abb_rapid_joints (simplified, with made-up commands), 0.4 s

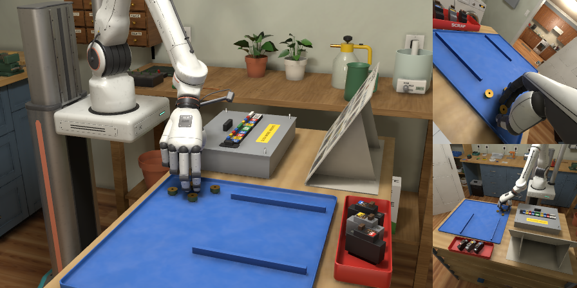R joints 26 18 130 -86 33 112, 472 -296 25, 0 0 -100, 24 -97 0, 28, tips 21 43 176, 34 93 178, 9 92 178, -14 57 94, -31 56 84. Torso joints 578. Base. Camera 950 -1406 599, -32 87 -36, 94 34 -2
MoveAbsJ [25.5,17.9,130.0,-86.2,32.8,112.0], v10, fine, tool0;
g_MoveTo 28.2;
Set_thumb [21.5,43.0,176.3];
Set_index [33.7,92.9,178.2];
Set_middle [8.5,92.1,178.1];
Set_ring [-14.1,56.9,93.7];
Set_little [-30.5,55.7,84.2];
Set_torso [577.8];
Set_base [0.0,0.0,0.0];

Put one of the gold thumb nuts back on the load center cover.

MoveAbsJ [25.3,17.9,130.1,-86.1,33.2,111.8], v10, fine, tool0;
g_MoveTo 2.7;
Set_thumb [22.5,57.0,172.3];
Set_index [32.7,84.9,176.2];
Set_middle [8.5,85.2,175.4];
Set_ring [-14.1,57.4,87.2];
Set_little [-29.1,57.0,77.8];
